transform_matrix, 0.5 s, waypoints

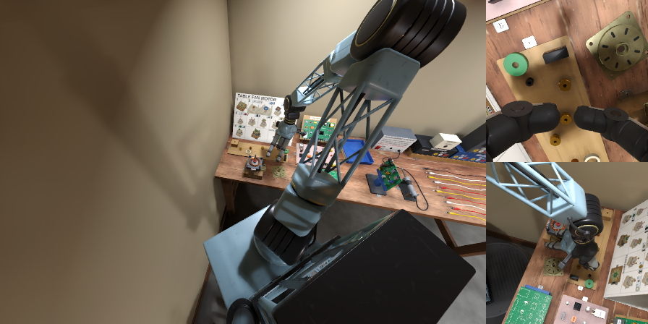R 469 -358 122, -2 5 -100, -46 89 6, 12, tips 0 -19 158, 30 123 159, 0 16 160, -30 124 157. Base. Camera 5 167 836, 53 -29 -80, -49 -87 0
matrix: -0.890 -0.456 -0.024 0.469 -0.457 0.888 0.050 -0.358 -0.001 0.056 -0.998 0.122; gripper: 0.012; thumb: 0.000 -0.019 0.158; index: 0.030 0.123 0.159; middle: 0.000 0.016 0.160; ring: -0.030 0.124 0.157
base: 0.000 0.000 0.000

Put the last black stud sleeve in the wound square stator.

matrix: -0.854 -0.519 -0.026 0.504 -0.520 0.853 0.051 -0.399 -0.004 0.057 -0.998 0.045; index: 0.030 0.125 0.157
